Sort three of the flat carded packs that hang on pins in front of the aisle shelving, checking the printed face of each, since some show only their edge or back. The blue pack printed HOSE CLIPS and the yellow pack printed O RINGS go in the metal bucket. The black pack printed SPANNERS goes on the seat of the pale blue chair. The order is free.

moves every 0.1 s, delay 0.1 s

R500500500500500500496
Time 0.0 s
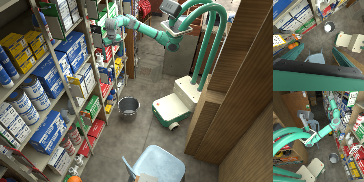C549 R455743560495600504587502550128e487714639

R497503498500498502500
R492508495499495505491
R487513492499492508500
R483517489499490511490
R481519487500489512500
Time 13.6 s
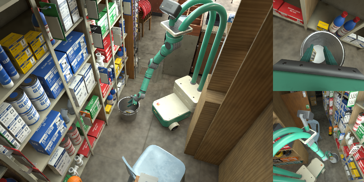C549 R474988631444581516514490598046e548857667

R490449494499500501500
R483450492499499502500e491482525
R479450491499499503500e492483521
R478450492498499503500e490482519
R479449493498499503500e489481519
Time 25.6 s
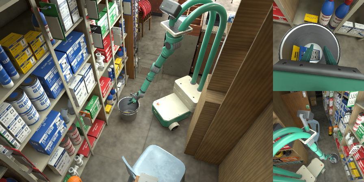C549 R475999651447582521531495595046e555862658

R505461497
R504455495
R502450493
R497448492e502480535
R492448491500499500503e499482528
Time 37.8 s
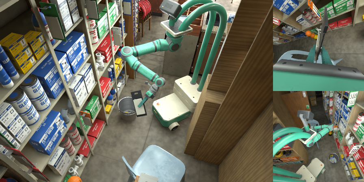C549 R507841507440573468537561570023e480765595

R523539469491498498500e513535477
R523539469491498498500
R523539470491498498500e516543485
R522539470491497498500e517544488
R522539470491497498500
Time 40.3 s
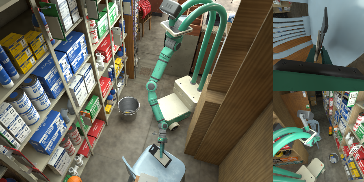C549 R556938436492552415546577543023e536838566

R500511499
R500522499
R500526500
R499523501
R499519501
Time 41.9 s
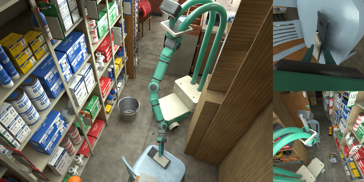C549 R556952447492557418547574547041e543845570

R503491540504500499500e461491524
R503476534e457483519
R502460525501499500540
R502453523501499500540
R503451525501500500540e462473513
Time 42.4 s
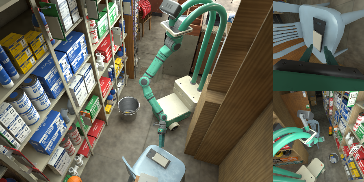C549 R558939465493561421547572551065e521838582

R503452526500500500534e466473513
R503454526500500500538e471476514
R503462522e478481512
R503471516e484485508
R501484508e492492504
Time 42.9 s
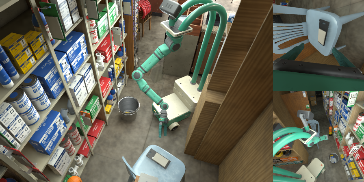C549 R561916479492562422547571552128e504825590

R500494502e497497502
hold
hold
hold
hold
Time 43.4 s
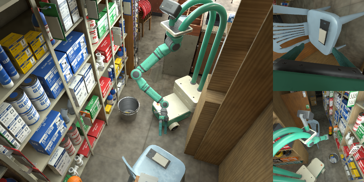C549 R561913481493562422547571552128e502823592

hold
hold
hold
hold
hold
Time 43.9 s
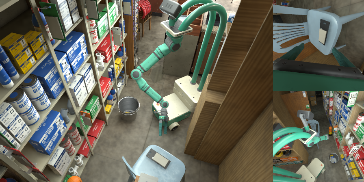C549 R561913480493562422547571552128e502823591

done
